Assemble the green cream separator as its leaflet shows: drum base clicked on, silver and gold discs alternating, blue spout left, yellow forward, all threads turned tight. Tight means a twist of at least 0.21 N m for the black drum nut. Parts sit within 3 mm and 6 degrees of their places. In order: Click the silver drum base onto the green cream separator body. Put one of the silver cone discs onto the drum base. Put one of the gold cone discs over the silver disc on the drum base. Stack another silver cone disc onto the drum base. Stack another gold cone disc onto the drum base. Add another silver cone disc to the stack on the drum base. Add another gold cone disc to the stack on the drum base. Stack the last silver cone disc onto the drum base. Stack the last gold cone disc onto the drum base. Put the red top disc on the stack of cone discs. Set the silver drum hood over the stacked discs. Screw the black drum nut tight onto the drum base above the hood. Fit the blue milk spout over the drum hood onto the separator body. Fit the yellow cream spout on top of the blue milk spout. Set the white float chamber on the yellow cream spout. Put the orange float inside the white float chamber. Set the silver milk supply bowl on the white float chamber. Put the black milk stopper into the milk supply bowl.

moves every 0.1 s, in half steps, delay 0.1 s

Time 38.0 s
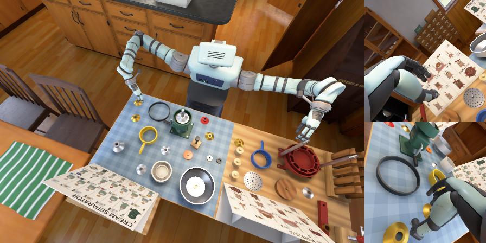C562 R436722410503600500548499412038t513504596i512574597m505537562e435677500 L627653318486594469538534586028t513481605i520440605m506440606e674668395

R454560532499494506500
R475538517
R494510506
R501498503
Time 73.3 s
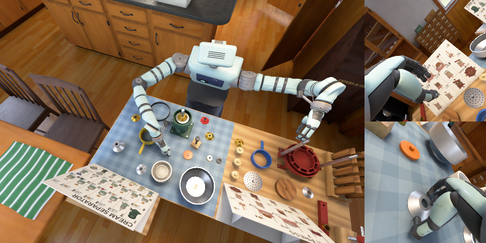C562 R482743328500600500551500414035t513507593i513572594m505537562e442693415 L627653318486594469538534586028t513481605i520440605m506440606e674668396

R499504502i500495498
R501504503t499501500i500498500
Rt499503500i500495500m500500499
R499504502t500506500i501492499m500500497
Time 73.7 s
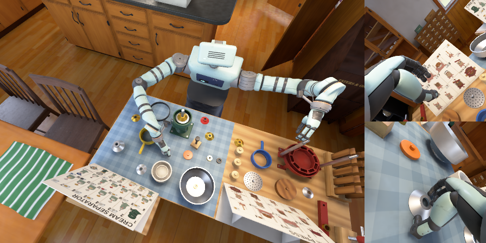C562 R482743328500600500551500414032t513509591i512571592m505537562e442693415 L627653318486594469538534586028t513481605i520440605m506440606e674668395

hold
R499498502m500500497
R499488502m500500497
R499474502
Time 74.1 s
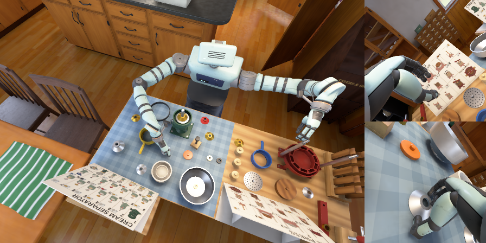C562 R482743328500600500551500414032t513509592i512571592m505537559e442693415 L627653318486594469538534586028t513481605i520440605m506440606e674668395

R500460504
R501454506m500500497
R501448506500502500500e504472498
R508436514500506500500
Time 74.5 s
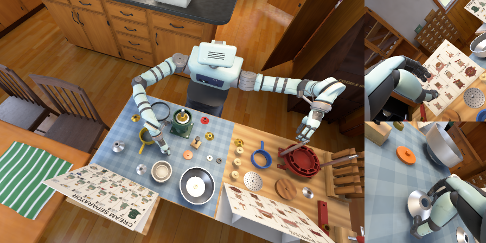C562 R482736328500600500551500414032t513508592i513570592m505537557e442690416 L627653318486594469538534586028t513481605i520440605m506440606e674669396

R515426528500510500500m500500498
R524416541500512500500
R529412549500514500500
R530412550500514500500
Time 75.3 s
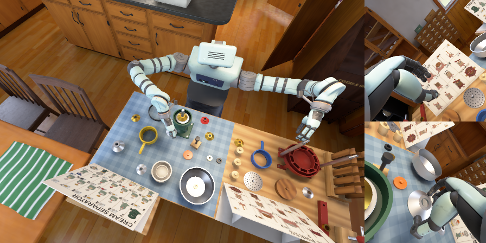C562 R492702343500600499535499406032t513508592i513570592m505537553e440669425 L627653318486594469538534586028t513481605i520440605m506440606e674669395

R531414552503514499500
R534420554501514498500
R537432558500514500500
R536458560500512500500
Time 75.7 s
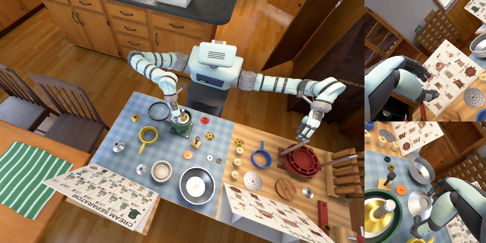C562 R499685355500600499525499403032t513508592i513570592m505537553e443656430 L627653318486594469538534586028t513481605i520440605m506440606e674668395

R532488555500508500500
R520512536500504500500
R508524517
R503518507
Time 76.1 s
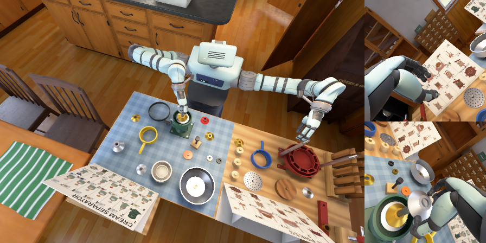C562 R506681365500600499518499402032t513508592i513570592m505537553e444651434 L627653318486594469538534586028t513481605i520440605m506440606e674668395

hold
hold
hold
R496502502504500493500
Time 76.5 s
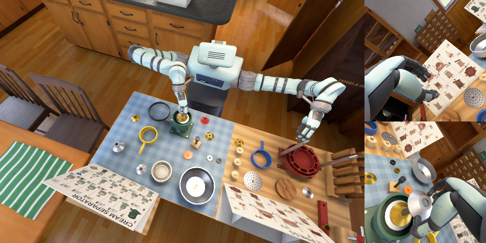C562 R506684366500600499519499402032t513508592i513570592m505537553e443652434 L627653318486594469538534586028t513481605i520440605m506440606e674669395

R496508502506500487500
R496516502504500490500
R498520503501500494500
R499518502503500488500
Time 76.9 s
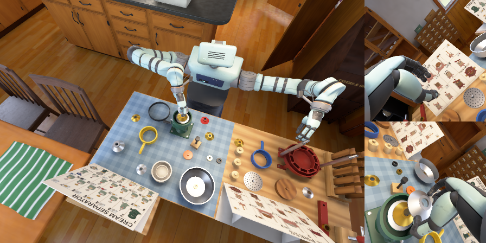C562 R506686366506600502518501402032t513508592i513570592m505537553e442654434 L627653318486594469538534586028t513481605i520440605m506440606e674669395

R499516502504500479500
R498518503504500472500
R498522503505500470500
R499526502504500479500
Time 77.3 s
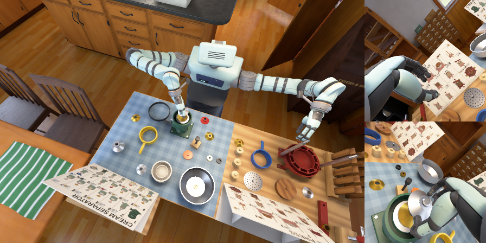C562 R507690366520598505519501402032t513508592i513570592m505537553e438659436 L627653318486594469538534586028t513481605i520440605m506440606e674669395

R501532503
R501532503
R501530503
R501524503
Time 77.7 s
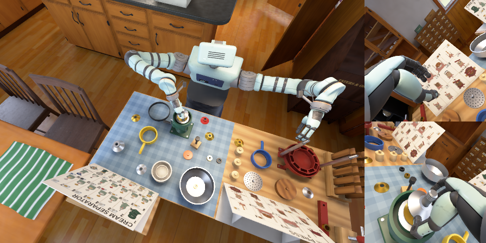C562 R507697366529595506519501402032t513508592i512570592m505537553e436664437 L627653318486594469538534586028t513481605i520440605m506440606e674669395

R501518503
R501510503
R501502503501500498500
hold
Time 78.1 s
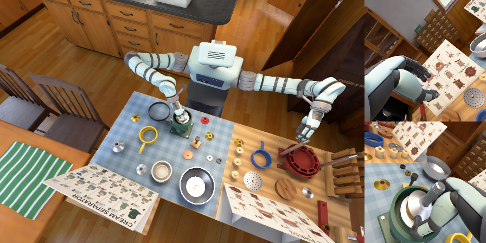C562 R507702366529595506519501402032t513508592i512570592m505537553e435666437 L627653318486594469538534586028t513481605i520440605m506440606e674669395

hold
R501496503t500505499i501495500m500501499
R501494503t500502500i500498500m500501500
R501490503t500499501i500500501m500499500
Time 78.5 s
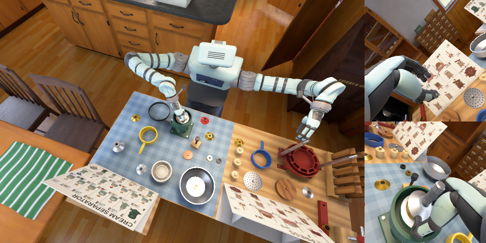C562 R507702366530595507519501402033t513508592i512571592m505537553e435666437 L627653318486594469538534586028t513481605i520440605m506440606e674669395

R501488503t500498502i500502502m500499501
R499484502t501497503i500503503
R499478502t500497503i500503503m500500504
R501466503m500500505
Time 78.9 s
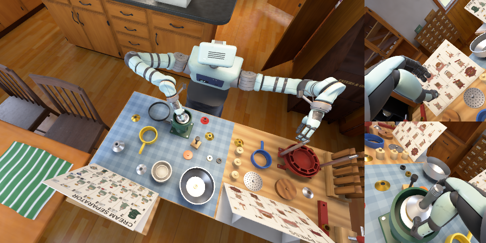C562 R507700366530595507519501402035t512507594i512572594m505537554e435665437 L627653318486594469538534586028t513481605i520440605m506440606e674669395

R501454503m500499506
R498442503m500500505
R498434503e512476500
R501438503e514472500
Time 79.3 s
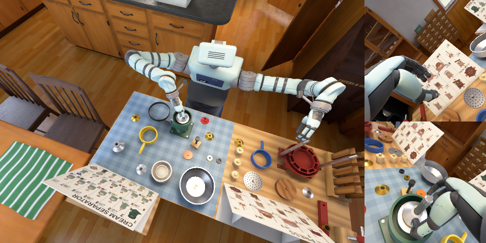C562 R507691366530595507519501402037t512505596i512574596m505536560e436662437 L627653318486594469538534586028t513481605i520440605m506440606e674669395

R495452504m500500501e510482499
R468480510500500504500m500500501
R437508517497500508500
R419532520497500508500
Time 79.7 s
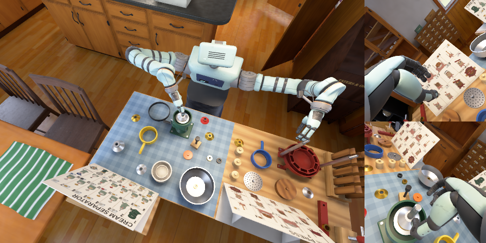C562 R504682367528596507519501402037t512505596i512574596m505536562e437658439 L627653318486594469538534586028t513481605i520440605m506440606e674669395

R415544522497500508500
R415548522498500511500
R418548522498500511500
R418548522498500511500
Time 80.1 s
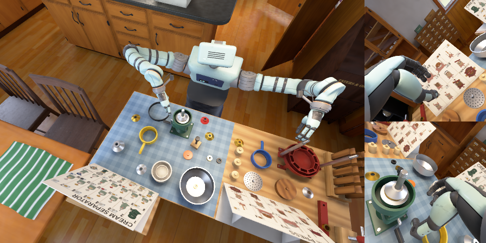C562 R486691371522597505519501402038t512505596i512574596m505536562e431665452 L627653318486594469538534586028t513481605i520440605m506440606e674669395

R418548522498500511500
R418548522499500509500
R416548521499500509500
R416548521498500511500
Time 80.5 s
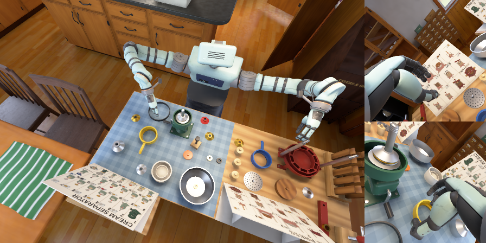C562 R468702375516599503519500402038t512505596i512574596m505536562e428670464 L627653318486594469538534586028t513481605i520440605m506440606e674669395

R418550522498500511500
R418550522498500511500
R418548522498500511500
R418548522498502511500
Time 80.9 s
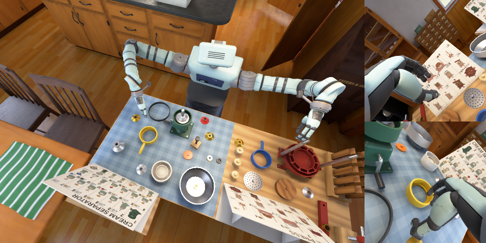C562 R449714380508600502519500402038t512505596i512574596m505536562e428672474 L627653318486594469538534586028t513481605i520440605m506440606e674669395

R421550521498502511500
R433558517497500508500
R449562513499500506500
R471540508
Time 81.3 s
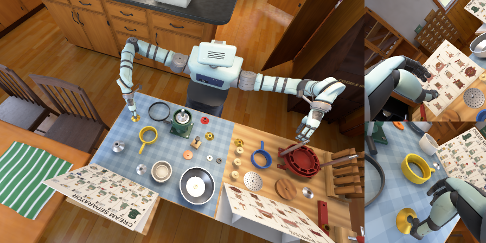C562 R432726384502600500518500402038t512505596i512574596m505536562e428673479 L627653318486594469538534586028t513481605i520440605m506440606e674669395

hold
R501498503
hold
Rt500502497i500498498
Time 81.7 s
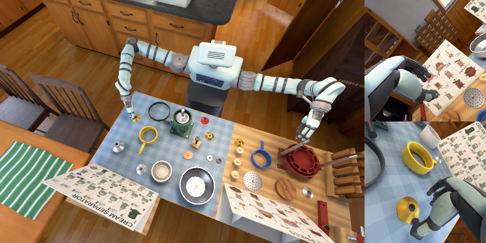C562 R428732385500600500518500402038t512505596i512574596m505536562e428673479 L627653318487594469538534586028t513481605i520440605m506440606e674669395

R502504501t500503500i500496500
R503514499t500501498i500498498
R502524501t500503500i500497499
R500528500t500500498i500501498
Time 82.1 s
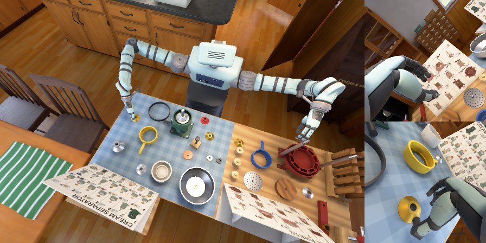C562 R428733385500600500518500402034t512507595i512571595m505536562e428674478 L627653318487594469538534586028t513481605i520440605m506440606e674669395

R499526502i500501500
R501524503
R502518501i500501500
R502514501
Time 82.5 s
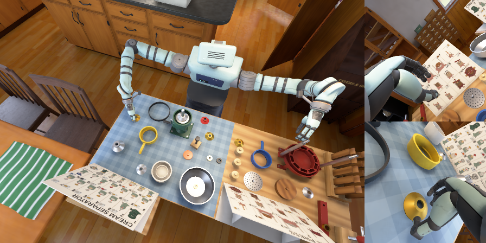C562 R428740384500600500518500402034t513507593i512572594m505536562e428675477 L627653318487594469538534586028t513481605i520440605m506440606e674669395

R501510503
R501508503
hold
Rt502500500
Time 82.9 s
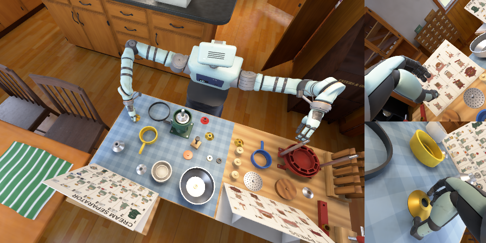C562 R428743384500600500518500402034t512507593i512572594m505536562e427675476 L627653318486594469538534586028t513481605i520440605m506440606e674669395

hold
Rt502499501
Rt501502499i501497498
R499504502t500506498i501495498
Ri501495498
R502504501t499501500i500498500
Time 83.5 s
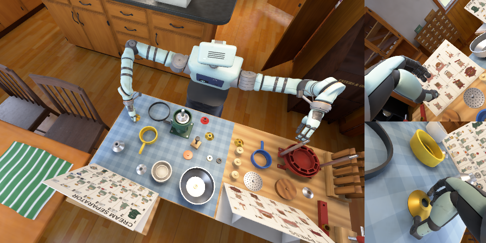C562 R428743385500600500518500402032t514508592i513571592m505536562e427675476 L627653318486594469538534586028t513481605i520440605m506440606e674669395

R502504501t499502500i500494500m500500499
Rt500504500i501492499m500500497
Rt500505500
R499498502m500500497
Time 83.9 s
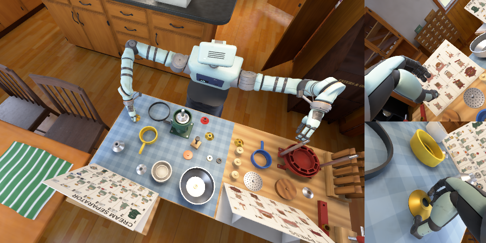C562 R428743384500600500518500402032t513509591i512571592m505536561e427675476 L627653318486594469538534586028t513481605i520440605m506440606e674668395

R499488502t500506500m500500497
R499474502
R501462503
R502454504m500500497
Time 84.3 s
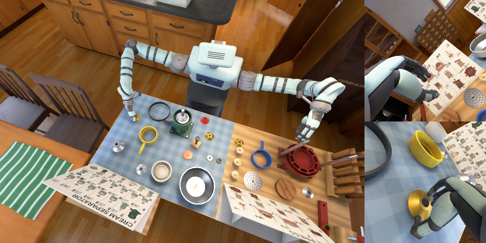C562 R428741384500600500518500402032t513509592i513571592m505537557e427675477 L627653318487594469538534586028t513481605i520440605m506440606e674669395

R506450501
R524444496
R546438491m500501498
R565436486
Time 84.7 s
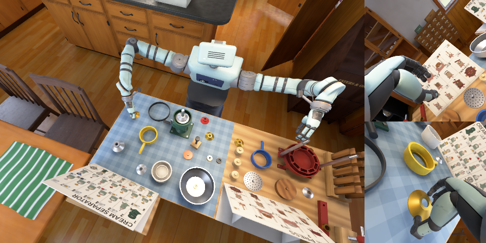C562 R430730384500600500518500402032t513509592i513570592m505537555e428673479 L627653318487594469538534586028t513481605i520440605m506440606e674669395

R579436483
R584436482
R584436482
R582438483
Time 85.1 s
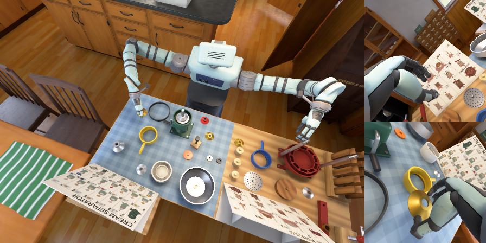C562 R446717380500600500518500402033t513509592i513570592m505538553e428672475 L627653318487594469538534586028t513481605i520440605m506440606e674669395

R582438483
R583436484
R583436484e506482433
R583436484e513474430
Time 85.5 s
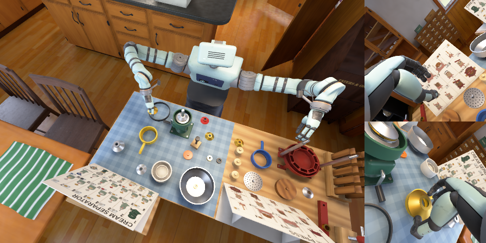C562 R465703376500600500518500402033t513509592i513570592m505538553e427671464 L627653318487594469538534586028t513481605i520440605m506440606e674669395

R583436484
R582438483
R582438483
R583440484
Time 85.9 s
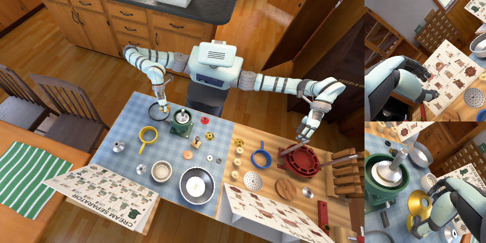C562 R483690372500600500518500402033t513509592i513570592m505538553e431665449 L627653318487594469538534586028t513481605i520440605m506440606e674669395

R583446484
R576466484
R562492487
R539514494
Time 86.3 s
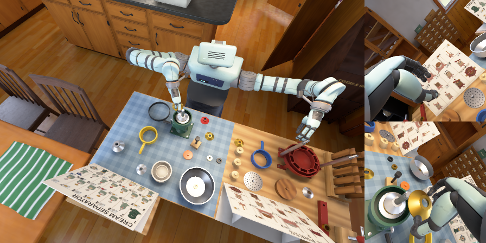C562 R501680367500600500518500402033t513509592i513570592m505538553e440657434 L627653318486594469538534586028t513481605i520440605m506440606e674668395

R517524499
R503516502
hold
hold
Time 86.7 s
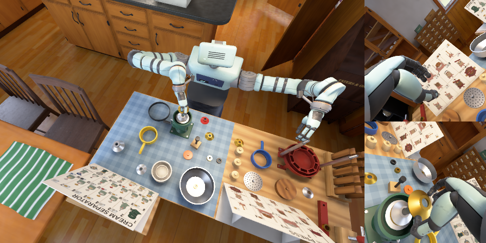C562 R506684366500600500518500402033t513509592i513570592m505538553e442657430 L627653318486594469538534586028t513481605i520440605m506440606e674669395

hold
R499504502
R498510503502498501500
R498514503
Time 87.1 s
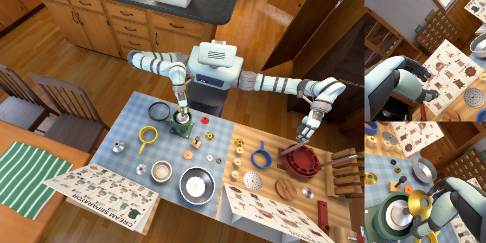C562 R506685366500600500518500402033t513509592i513570592m505538553e442657430 L627653318486594469538534586028t513481605i520440605m506440606e674669395

R498518503501500498500
R498520503503502488500
R499518502503500476500
R499522502505500470500
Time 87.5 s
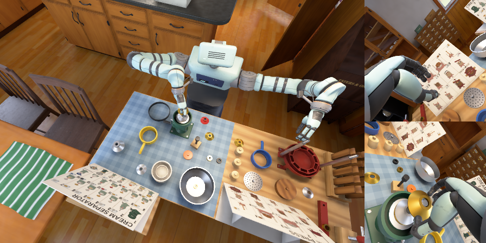C562 R506688366506600502518501402033t512509592i513571592m505538553e441660431 L627653318486594469538534586028t513481605i520440605m506440606e674668395

R499530502506500471500t502504500i500495501
R501540503507500481500
R499532502503500492500t501504500i501494500m500500502
R502526504499500497500
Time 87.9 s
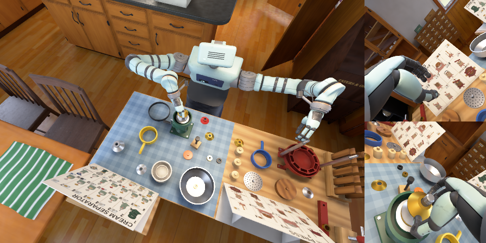C562 R507695366523597506518501402033t513509592i512571593m505538553e436666433 L627653317487594469538533586028t513481605i520440605m506440606e674669395

R501524506
R501522503
R501518503
hold
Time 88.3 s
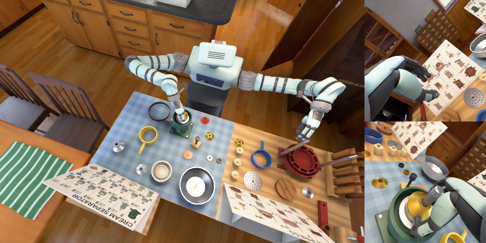C562 R507700366523597505518501402033t513508592i513570592m505538555e435669433 L627653318486594469538534586028t513481605i520440605m506440606e674669395

hold
hold
Rt500502500i500497500
R501494503t500499500i500499500
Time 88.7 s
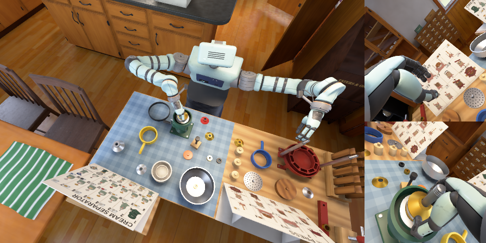C562 R507701366523597505518501402033t512509592i513570593m505538555e435670433 L627653318486594469538534586028t513481605i520440605m506440606e674669395

R501492503t501499501i500501501
R501490503t500498502i500502502
R501484503t500497503i500503503
R499476502i500502503
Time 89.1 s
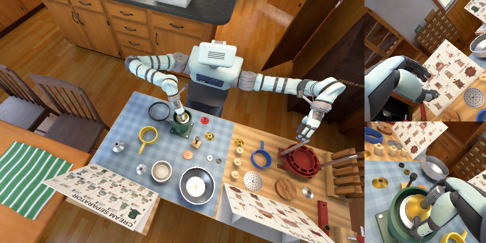C562 R507700366523597505518501402035t513507593i513572594m505538555e435669433 L627653318486594469538534586028t513481605i520440605m506440606e674669395

R499464502t500498502
R501454503
R501442503t500500501
R501436503
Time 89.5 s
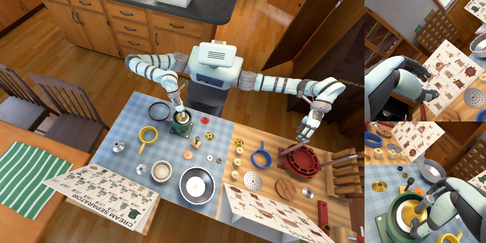C562 R507692366523597505518501402038t512504596i513574596m505538555e436666433 L627653318486594469538534586028t513481605i520440605m506440606e674669395

R500442504m500499502e513474499
R498456503m500499504
R498474503m500500505
R499490502m500500505
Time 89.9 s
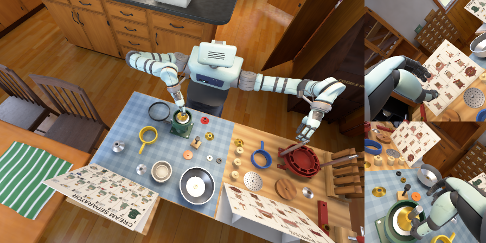C562 R507681366523597505518501402037t513505596i513574596m505537558e438661434 L627653318486594469538534586028t513481605i520440605m506440606e674669395

hold
hold
hold
hold
B504498500
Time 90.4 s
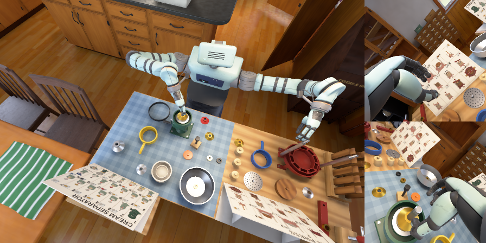C562 R507681366523597505518501402037t513505596i513574596m505537562e439661433 L627653318486594469538534586028t513481605i520440605m506440606e674669395

B515493500
B528487500
B538483500
B541482501
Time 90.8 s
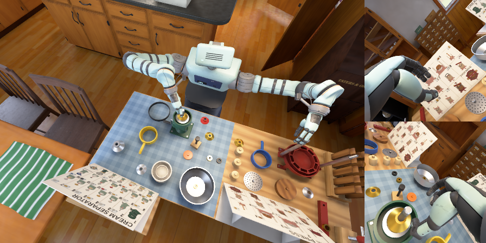C562 R501680360523597505518501402037t513505596i513574596m505537562e434661428 L621653312486594469538534586028t513481605i520440605m506440606e669668390

B537484501
B525489500
hold
hold
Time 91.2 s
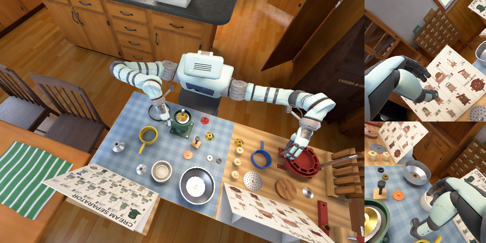C562 R489682347524597506519501402037t513505596i513574596m505537562e422661416 L609653299487594470538533586028t513481605i520440605m506440606e658669378

hold
hold
hold
hold
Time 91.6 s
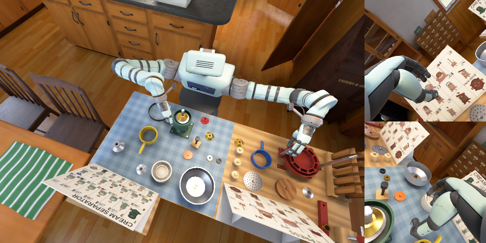C562 R491681349523597505518501402037t513505596i513574596m505537562e423661416 L612653301486594469538534586028t513481605i520440605m506440606e658669379

hold
hold
hold
hold
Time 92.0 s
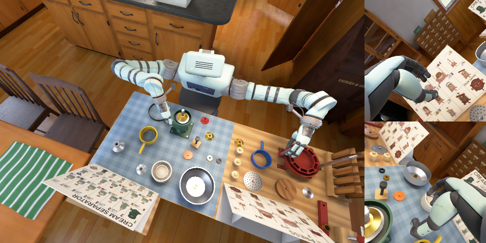C562 R491681349523597505518501402037t513505596i513574596m505537562e422661416 L611653301486594469538534586028t513481605i520440605m506440606e658669378

R479518477499498502500t500502497i500498498
R459538456499496506500t500503500i500497500
R451550446497494508500t500501498i500499498
R448554444497494508500t500501500i500499500
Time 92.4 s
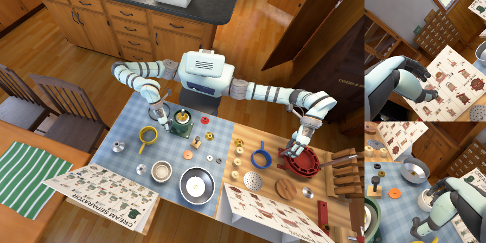C562 R485686342520598505521501402035t513507595i513572596m505537562e422664415 L611653301486594469538534586028t513481605i520440605m506440606e658669378

R447554441497494508500t500504500i500496499m500500498
R446554440496494510500t500500501i500499500m500500501
R447554441496494510500t500502500i500497499m500500499
R447554441495494508500t501504499i501496499m500500497
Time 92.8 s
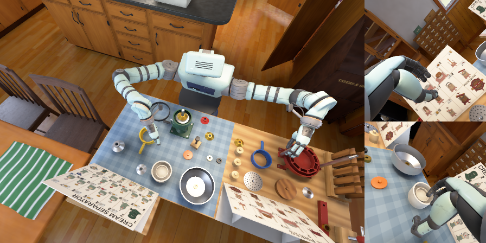C562 R473699329514599505526501403032t512508595i513569595m505537562e421672410 L611653301486594469538534586028t513481605i520440605m506440606e658669378

R447554441495494508500m500500497
R446554440496494510500t500497499i500504500m500500502
R446554440496494510500t499495499
R448554439495494508500
